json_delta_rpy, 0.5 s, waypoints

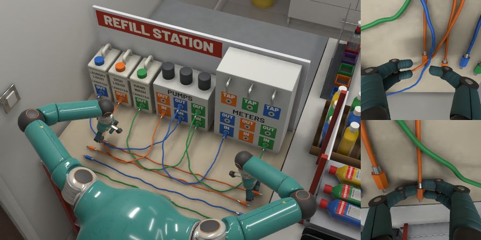R 471 -266 4, 8 -23 -97, 99 8 6, 7, tips 0 -14 130, 12 9 130, -12 12 131. L 460 426 55, 8 22 -97, -99 16 -5, 29, tips 0 24 129, 12 -23 131, -12 -23 131. Base. Camera -492 -436 1623, 57 29 -77, 42 -91 -3

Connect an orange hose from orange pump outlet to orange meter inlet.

{"right": {"position": {"x": 0.0, "y": 0.0, "z": -2.1}, "grip": 0.00, "thumb": {"thumb_x": 0.0, "thumb_y": 26.2, "thumb_z": -22.6}, "index": {"index_x": 0.0, "index_y": -21.7, "index_z": -15.5}, "middle": {"middle_x": 0.0, "middle_y": -24.3, "middle_z": -16.2}}, "left": {"position": {"x": 19.5, "y": -21.8, "z": -13.0}, "rotation": {"roll": -0.1, "pitch": 0.0, "yaw": 5.4}, "grip": 0.20, "thumb": {"thumb_x": 0.0, "thumb_y": -2.5, "thumb_z": -0.5}, "index": {"index_x": 0.0, "index_y": 2.0, "index_z": -0.5}, "middle": {"middle_x": 0.0, "middle_y": 2.0, "middle_z": -0.5}}}
